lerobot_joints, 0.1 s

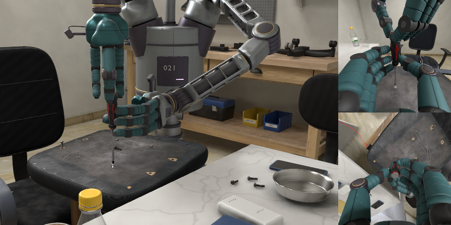R joints -12 59 -31 70 8 54 166, 840 -258 216, 0 0 -100, -100 -10 0, 37, tips 0 -34 231, 37 31 234, 0 31 235, -37 31 234. L joints 32 103 41 89 119 43 -136, 827 -238 121, 74 -67 -1, -67 -74 0, 19, tips 0 26 232, 37 -26 234, 0 -21 235, -37 -14 234. Torso joints 175. Camera 2074 -178 461, -97 8 -25, 8 100 1
{"right_j1.pos": -12.4, "right_j2.pos": 58.6, "right_j3.pos": -30.9, "right_j4.pos": 69.7, "right_j5.pos": 7.5, "right_j6.pos": 53.8, "right_j7.pos": 165.6, "right_grip.pos": 18, "right_thumb_x.pos": 0.0, "right_thumb_y.pos": -33.7, "right_thumb_z.pos": 231.4, "right_index_x.pos": 36.8, "right_index_y.pos": 30.7, "right_index_z.pos": 234.5, "right_middle_x.pos": 0.0, "right_middle_y.pos": 31.1, "right_middle_z.pos": 234.5, "right_ring_x.pos": -36.8, "right_ring_y.pos": 31.4, "right_ring_z.pos": 234.3, "left_j1.pos": 31.7, "left_j2.pos": 103.2, "left_j3.pos": 40.9, "left_j4.pos": 88.8, "left_j5.pos": 119.4, "left_j6.pos": 43.0, "left_j7.pos": -136.4, "left_grip.pos": 9, "left_thumb_x.pos": 0.0, "left_thumb_y.pos": 26.2, "left_thumb_z.pos": 231.9, "left_index_x.pos": 36.8, "left_index_y.pos": -25.9, "left_index_z.pos": 234.4, "left_middle_x.pos": 0.0, "left_middle_y.pos": -20.7, "left_middle_z.pos": 234.7, "left_ring_x.pos": -36.8, "left_ring_y.pos": -14.2, "left_ring_z.pos": 234.4, "t1.pos": 175.1}

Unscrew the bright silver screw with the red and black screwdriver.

{"right_j1.pos": -12.0, "right_j2.pos": 58.5, "right_j3.pos": -30.8, "right_j4.pos": 69.6, "right_j5.pos": 7.5, "right_j6.pos": 53.9, "right_j7.pos": 164.9, "right_grip.pos": 18, "right_thumb_x.pos": 0.0, "right_thumb_y.pos": -34.2, "right_thumb_z.pos": 231.3, "right_index_x.pos": 36.9, "right_index_y.pos": 31.1, "right_index_z.pos": 234.1, "right_middle_x.pos": 0.0, "right_middle_y.pos": 30.8, "right_middle_z.pos": 234.5, "right_ring_x.pos": -36.9, "right_ring_y.pos": 30.6, "right_ring_z.pos": 234.2, "left_j1.pos": 31.7, "left_j2.pos": 103.3, "left_j3.pos": 40.9, "left_j4.pos": 88.8, "left_j5.pos": 119.3, "left_j6.pos": 43.1, "left_j7.pos": -136.3, "left_grip.pos": 2, "left_thumb_x.pos": 0.0, "left_thumb_y.pos": 22.3, "left_thumb_z.pos": 230.7, "left_index_x.pos": 36.9, "left_index_y.pos": -23.0, "left_index_z.pos": 233.5, "left_middle_x.pos": 0.0, "left_middle_y.pos": -18.5, "left_middle_z.pos": 234.0, "left_ring_x.pos": -36.9, "left_ring_y.pos": -12.4, "left_ring_z.pos": 233.4, "t1.pos": 175.1}
